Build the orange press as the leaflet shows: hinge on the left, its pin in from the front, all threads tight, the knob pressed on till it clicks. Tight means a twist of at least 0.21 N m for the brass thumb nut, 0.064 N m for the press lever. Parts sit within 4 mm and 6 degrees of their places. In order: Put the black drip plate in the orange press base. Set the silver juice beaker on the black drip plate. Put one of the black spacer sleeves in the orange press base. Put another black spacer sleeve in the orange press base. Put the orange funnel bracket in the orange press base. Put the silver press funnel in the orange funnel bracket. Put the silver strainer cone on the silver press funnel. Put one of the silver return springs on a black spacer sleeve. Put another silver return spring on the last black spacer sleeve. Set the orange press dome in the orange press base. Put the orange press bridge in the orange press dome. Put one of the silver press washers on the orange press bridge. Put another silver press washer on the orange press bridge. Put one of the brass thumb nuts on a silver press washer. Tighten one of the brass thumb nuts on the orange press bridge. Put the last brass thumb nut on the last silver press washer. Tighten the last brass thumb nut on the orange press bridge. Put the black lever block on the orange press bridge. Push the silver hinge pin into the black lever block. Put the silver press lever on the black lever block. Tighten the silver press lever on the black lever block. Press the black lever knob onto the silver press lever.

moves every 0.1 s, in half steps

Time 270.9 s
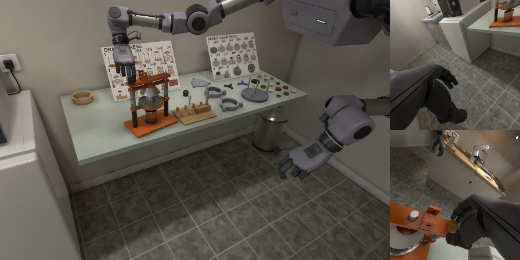C536 R440608489500600500538500408032t515523624i523570626m505570625r489540566l473537559e507550510 L588632388508598519596488525060t515491624i524416625m505416626r489460566l473463560e682573414

hold
R500500500500504500500t500505500i499494500m500496500
Rt500504500i500499499m500495500
R499502502500502500500t500499500
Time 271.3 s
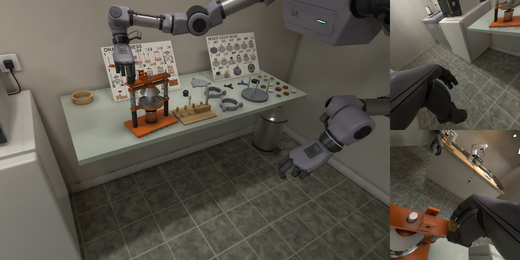C536 R440608489500600500536500407024t515527625i522567626m505565625r489540566l473537559e507552510 L588632388508598519596487525060t515491624i524416625m505416626r489460566l473463560e682573414

R499502502500502500500m500495500
R500500500500508500500t500506498i500496499m500498499
R499502502502534501500t502520495i499490498m500493497r500500498l500501498
R499502502502560501500t502522493i499489497m500492496r500500497l500500497
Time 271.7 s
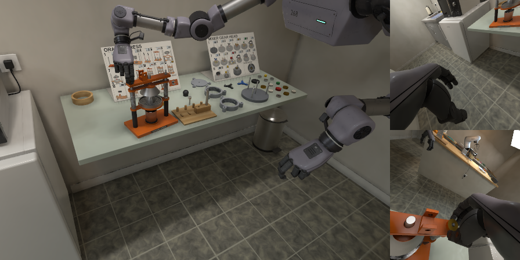C536 R440608489500600501525501403021t515529624i522566625m505562625r489540565l473537559e510557513 L588632388508598519596488525060t515491624i524416625m505416626r489460566l473463560e682573414

R502500499500576500500t502523492i499486496m500491496
R501500498498592499500t504525491i499484495m500489495r500500497l500500498
R501502498498600501500t505528489i499483495m500487495r500500497l500500498
R501500498498604501500t506532487i499482494m500486494l500500498
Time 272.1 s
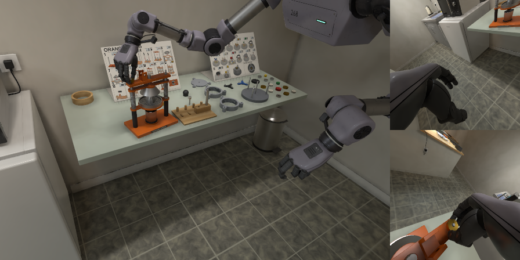C536 R440608489500600501461501408018t513530624i522565625m505561624r489540561l473538556e525575520 L588632388508598519596487525060t515491624i524416625m505416626r489460566l473463560e682573413

R499500496499606502500t506533486m500487494r500500497l500500498
R499500496499608502500l500501498
R499500498499606502500r500501497l500501498
R497500497500606500500
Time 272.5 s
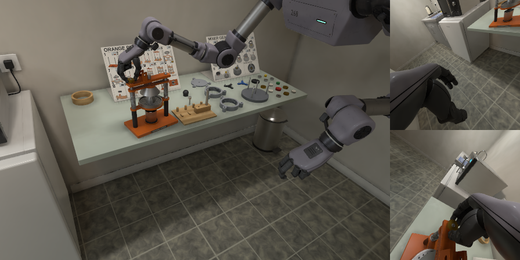C536 R440608489500600499404500471018t513530624i522564625m505561624r488541558l473538553e538584512 L588632388508598519596487525060t515491624i524416625m505416626r489460566l473463560e682573414

R497500497502606501500t508533485r500501498l500501498
R495500497502606501500
R495500497502606501500
R495500497502606501500t508534485m500489495r500502499l500501499
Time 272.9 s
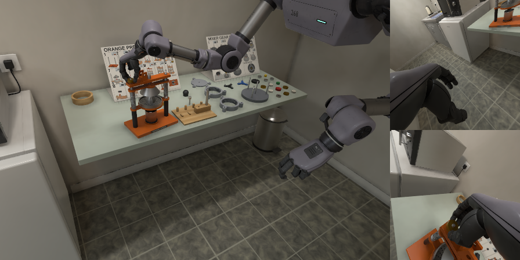C536 R441608489500600499412501548018t512529624i522563625m505560624r488542556l472539551e539583496 L588632388508598519596487525060t515491624i524416625m505416626r489460566l473463560e682573414

R495500497502604501500
R495498497502606501500
R494498498502594501500
R494498498504556499500t511535485
